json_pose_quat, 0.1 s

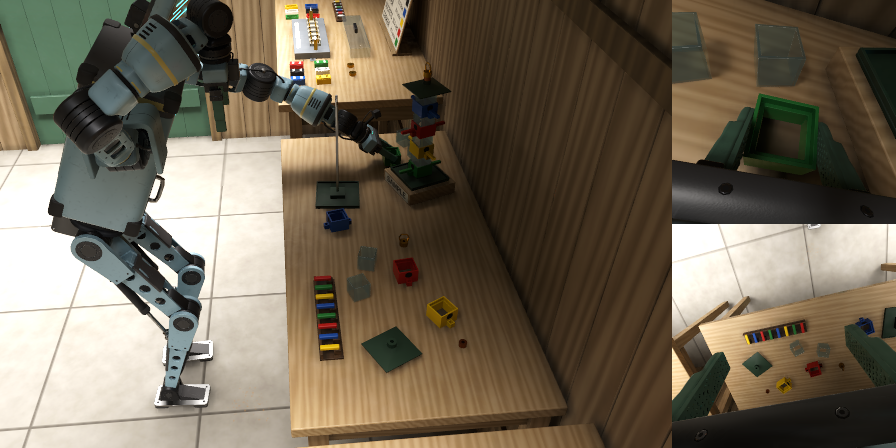R 319 -384 1318, 0 0 -100, 0 100 0, 110. L 804 253 796, 79 0 -61, 1 -100 1, 55. Base. Camera 462 -1635 1968, 6 79 -61, 100 -9 -1
{"right": {"position": [0.319, -0.384, 1.318], "rotation": [0.001, 0.000, 1.000, 0.000], "gripper": 0.110}, "left": {"position": [0.804, 0.253, 0.796], "rotation": [0.002, 0.898, 0.008, 0.439], "gripper": 0.055}, "base": [0.000, 0.000, 0.000]}

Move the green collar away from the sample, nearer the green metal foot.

{"right": {"position": [0.318, -0.384, 1.318]}, "left": {"position": [0.804, 0.253, 0.824], "rotation": [0.001, 0.899, 0.010, 0.438], "gripper": 0.045}}
